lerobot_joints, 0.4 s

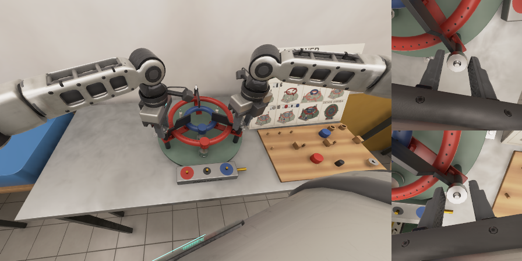R joints 69 72 -77 123 81 -87 45, 355 -292 967, 0 0 -100, 8 -100 0, 35. L joints 82 6 -89 83 82 -90 -45, 427 -43 970, 0 1 -100, -85 53 1, 35. Torso joints 473. Base. Head -22 52. Camera 110 -28 1340, 58 -23 -78, -37 -93 0
{"right_j1.pos": 68.6, "right_j2.pos": 72.2, "right_j3.pos": -76.7, "right_j4.pos": 122.6, "right_j5.pos": 80.7, "right_j6.pos": -87.3, "right_j7.pos": 45.2, "right_grip.pos": 32, "left_j1.pos": 82.0, "left_j2.pos": 5.8, "left_j3.pos": -89.2, "left_j4.pos": 83.2, "left_j5.pos": 82.1, "left_j6.pos": -89.5, "left_j7.pos": -44.6, "left_grip.pos": 32, "t1.pos": 473.2, "forward.pos": 0.0, "left.pos": 0.0, "turn_left.pos": 0.0, "pan.pos": -21.9, "tilt.pos": 51.5}

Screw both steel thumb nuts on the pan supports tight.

{"right_j1.pos": 71.0, "right_j2.pos": 72.0, "right_j3.pos": -79.4, "right_j4.pos": 122.6, "right_j5.pos": 80.8, "right_j6.pos": -87.0, "right_j7.pos": -2.6, "right_grip.pos": 32, "left_j1.pos": 80.9, "left_j2.pos": 5.8, "left_j3.pos": -87.8, "left_j4.pos": 83.1, "left_j5.pos": 81.1, "left_j6.pos": -90.3, "left_j7.pos": 3.4, "left_grip.pos": 32, "t1.pos": 473.9, "forward.pos": 0.0, "left.pos": 0.0, "turn_left.pos": 0.0, "pan.pos": -21.9, "tilt.pos": 51.5}
